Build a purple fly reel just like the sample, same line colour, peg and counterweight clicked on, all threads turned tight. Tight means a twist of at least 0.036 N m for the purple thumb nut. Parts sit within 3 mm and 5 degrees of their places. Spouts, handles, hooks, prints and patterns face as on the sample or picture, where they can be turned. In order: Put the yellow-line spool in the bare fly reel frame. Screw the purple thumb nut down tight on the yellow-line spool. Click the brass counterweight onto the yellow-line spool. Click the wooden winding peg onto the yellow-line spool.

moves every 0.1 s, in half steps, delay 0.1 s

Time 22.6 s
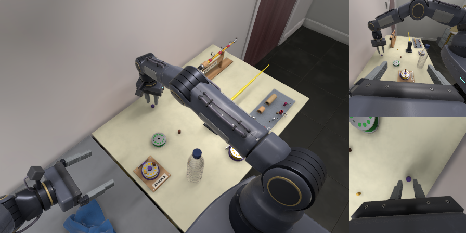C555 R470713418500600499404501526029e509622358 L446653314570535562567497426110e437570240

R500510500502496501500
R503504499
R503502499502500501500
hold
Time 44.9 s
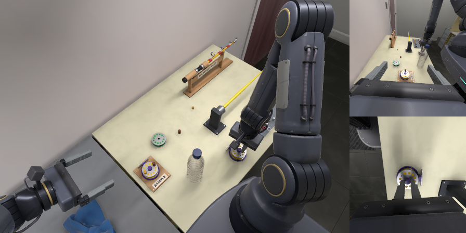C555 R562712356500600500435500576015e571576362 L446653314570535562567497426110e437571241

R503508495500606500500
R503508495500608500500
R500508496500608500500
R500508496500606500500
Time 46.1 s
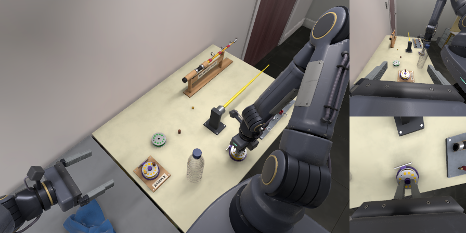C555 R562712354500600500585500552015e592582362 L446653314570535562567497426110e437571241

R500508500500536500500
R500508500500536500500
R500508500500534500500
R500508500500534500500
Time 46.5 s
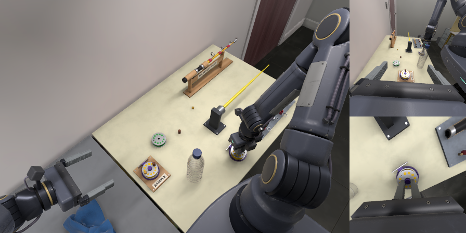C555 R562712354500600500596500529015e594583362 L446653314570535562567497426110e437571241

R500508500500536500500
R500508500500536500500
R500508500500536500500
R500508500500536500500
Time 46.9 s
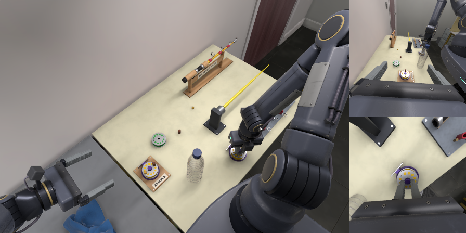C555 R561712354500600500600500503015e596584361 L446653314570535562567497426110e437571241

R500508500500536500500
R500508500500536500500e516518503
R500508500500536500500e516518503
R500508500500540500500e515518505
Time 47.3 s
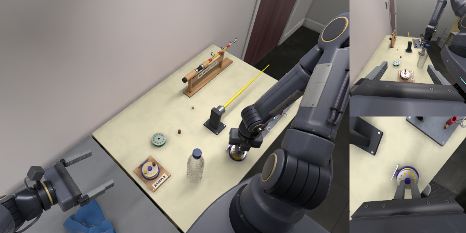C555 R561712354500600500597500478015e599586361 L446653314570535562567497426110e437571241

R500508500500564500500e520522505
R499508502500586500500e522524504
R499508502498576499500e521522503
R500508500500550500500
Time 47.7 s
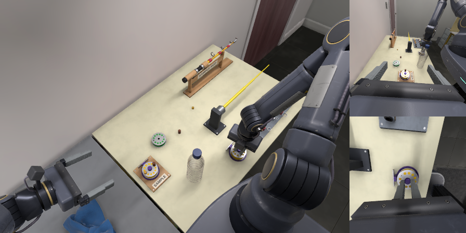C555 R560712354500600500574500433015e603588361 L446653314570535562567497426110e437571241

R500508500500526500500
hold
hold
R503504499
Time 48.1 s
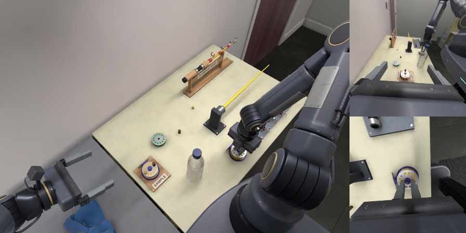C555 R560712354501600500566500425015e603589361 L446653314570535562567497426110e437571241

R503502499499498502510
R503500499500486500500
R503498499500466500500
R504498497500432500500
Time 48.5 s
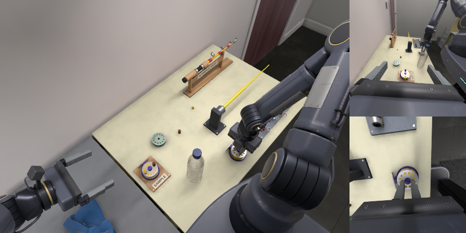C555 R561712354500600500575500434021e603588361 L446653314570535562567497426110e437571241

R504498497500406500500
R504498497500394500500e477486502
R503498499500392500500
R504500500500390500500
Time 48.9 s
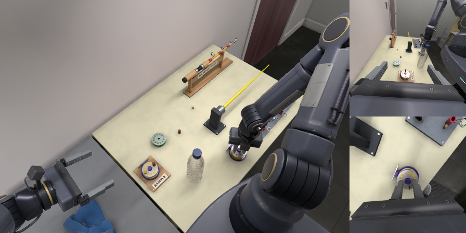C555 R561712354500600500600500502025e597585361 L447653314570535562567497426110e437571240

R504498500500388500500
R504498500500390500500
R503498499499394502500e474488503
R502500501499420502500
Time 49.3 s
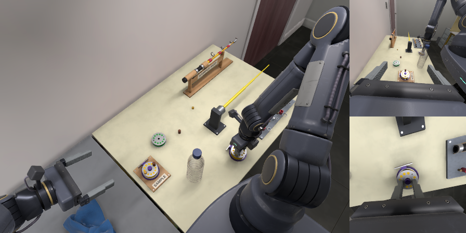C555 R562712355500600500567500574025e591581362 L446653314570535562567497426110e437571241

R502500501500450500500
R501500498500474500500
hold
hold
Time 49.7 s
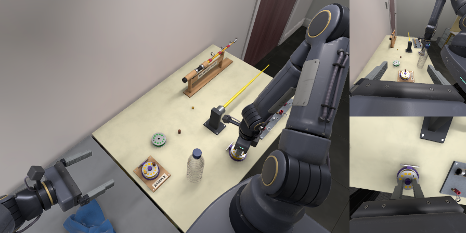C555 R562712355500600499547500588025e589580362 L446653314570535562567497426110e437571241

hold
hold
hold
R501500498
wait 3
R501500498500500500482
hold
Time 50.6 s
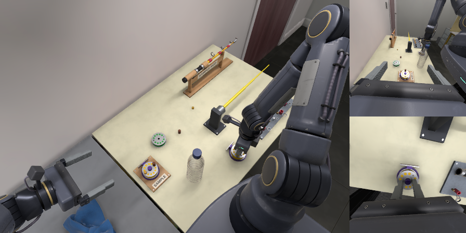C555 R562712355500600499548501588025e589581362 L447653314570535562567497426110e437571241

hold
hold
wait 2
R499500497
R499504497
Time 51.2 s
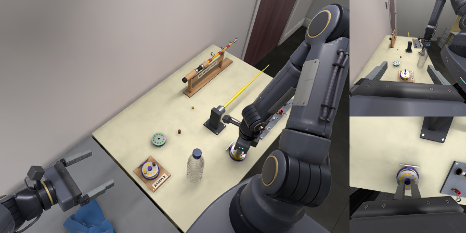C555 R562713355500600499548501588015e589581362 L447653314570535562567497426110e437571241

R501506498502510501500
R501508498500528500500
R499508497500552500500
R499508497500576500500
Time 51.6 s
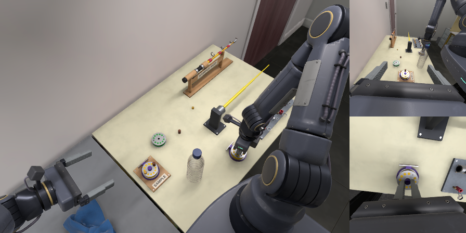C555 R562713355500600500560500580015e591582362 L446653314570535562567497426110e437571241

R499508497500588500500
R499506497500592500500
R499506497500594500500e533526500
R499506497500594500500
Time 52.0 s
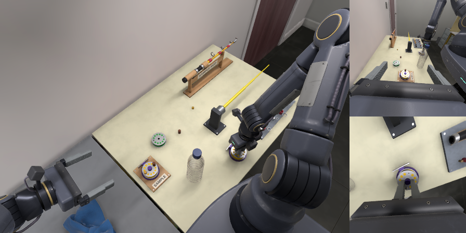C555 R562713354500600500596500529015e597585361 L446653314570535562567497426110e437571241

R498506499500582500500
R503498499500464500500
R503498499
hold
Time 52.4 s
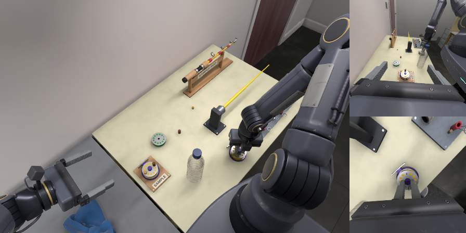C555 R562713354500600500598500518015e597584361 L447653314570535562567497426110e437571241

hold
hold
R501502498
R501504498500506500500
R500504500500526500500
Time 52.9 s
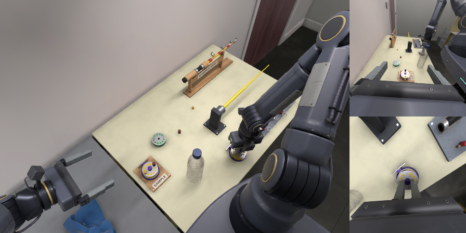C555 R562713354500600500598500520015e597585361 L447652314570535562567497426110e437571241

R500504500500546500500
R501504498500544500500e520518500
R501504498500530500500
R501504498500518500500
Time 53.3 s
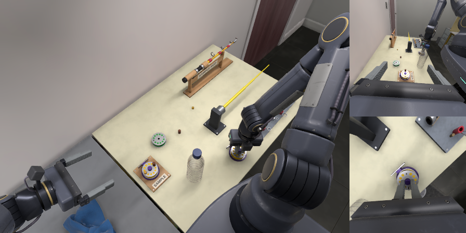C555 R561713354500600500600500494015e600586361 L446653314570535562567497426110e437571241

hold
hold
R501502498
R501498498500502500510
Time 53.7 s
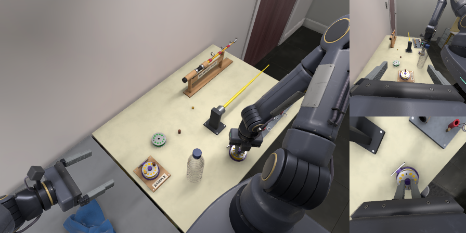C555 R561713354500600500599500489015e600586361 L446653314570535562567497426110e437571241

hold
hold
hold
R501498498500494500500
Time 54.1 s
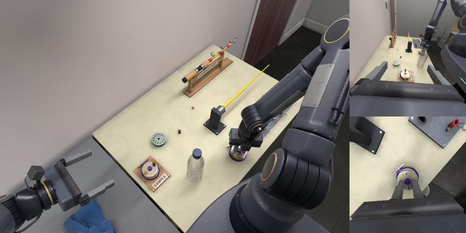C555 R561713354500600500599500488025e600586361 L447653314570535562567497426110e437571241

R502498501500458500500
R502500501500422500500
R502500501500404500500
R503498499500402500500
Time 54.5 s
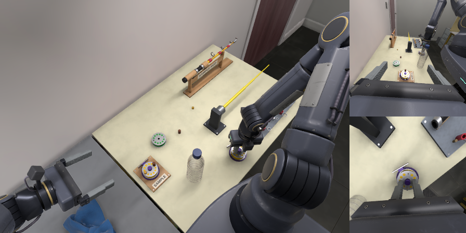C555 R561713355500600500597500526025e596584362 L447653314570535562567497426110e437571241

R502498501500400500500e474486503
R500498500500402500500
R500500500500398500500
R501500498500400500500
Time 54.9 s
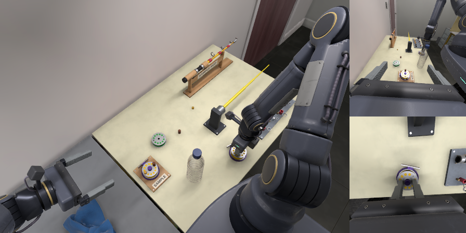C555 R562712355500600500554500584025e589581362 L447653314570535562567497426110e437571241

R501498498500400500500
R500498500500400500500
R500498500500400500500
R500500500500400500500e463492503
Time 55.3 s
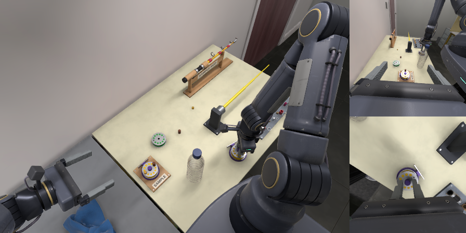C555 R562712355500600500483500599025e580578363 L447653314570535562567497426110e437571241

R501500498500400500500
R501500498500400500500
R501498498500400500500
R500498500501406498500
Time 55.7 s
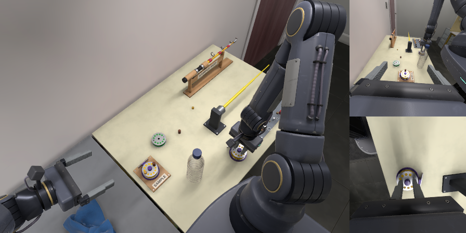C555 R561713355500600500421500561025e573577363 L447653314570535562567497426110e437571241

R501500498501418498500
R499500497500438500500
R501500498500466500500
R501500498500486500500
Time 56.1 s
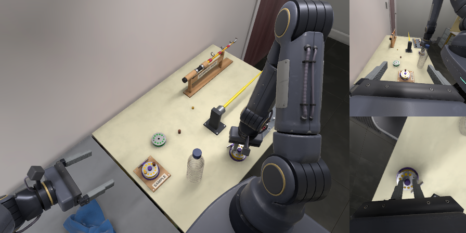C555 R561712356500600500401500511025e568576363 L446653314570535562567497426110e437571241

hold
R501498498500500500500
hold
hold
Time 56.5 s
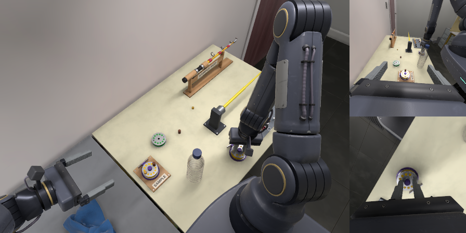C555 R561712356500600500400500507025e568576363 L446653314570535562567497426110e437571241

R501486498500502500500
R499472497497504501500
R489462499493510501500
R479460503486518502497
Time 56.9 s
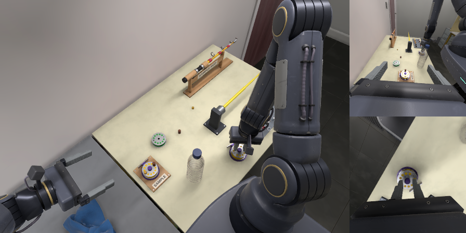C555 R561709355500600499400500510025e561571358 L447653314570535562567497426110e437571241

R458456513483526503500
R441456523482528505500e388486447
R428458530480528504500e414496457
R422462538480530506500e432506470
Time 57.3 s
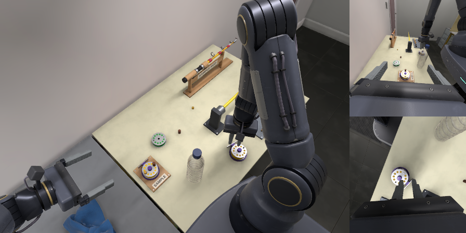C555 R551700359495599487404499528022e538567347 L446653314570535562567497426110e437571241

R418470547481530508500e448518489
R418476556480530510500
R423482565481530511500
R429488570481530511500
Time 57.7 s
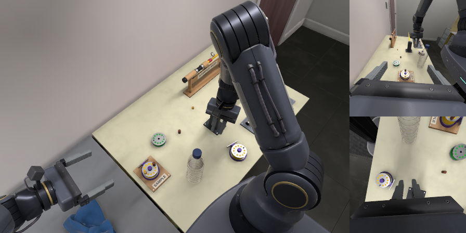C555 R533693370486595474413500549022e529572347 L446653314570535562567497426110e437570241

R440494576482530514500
R448502582484530515500
R459510587486532516500
R468518587486532516500e514574560
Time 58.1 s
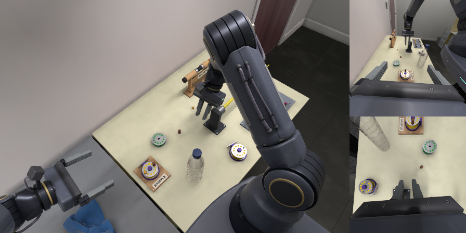C555 R520693387471590467425500567022e530583358 L446653314570535562567497426110e437570240

R481528586487530518500
R490538582487530518500
R498550574489530519500
R504560562491530518500
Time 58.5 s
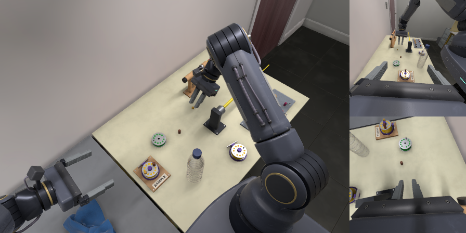C555 R516700406453581466442501582022e536601370 L446653314570535562567497426110e437570240

R504560542492526516500
R502552523496520514500
R502536510498514508500
R502520501
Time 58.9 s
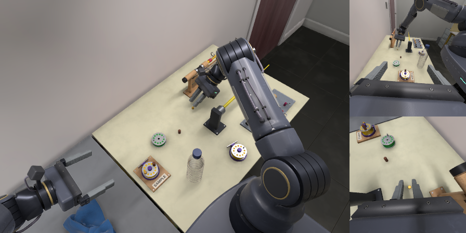C555 R517712414439574470456500590022e543614376 L447653314570535562567497426110e437570240

R501508498
hold
R501500498
hold
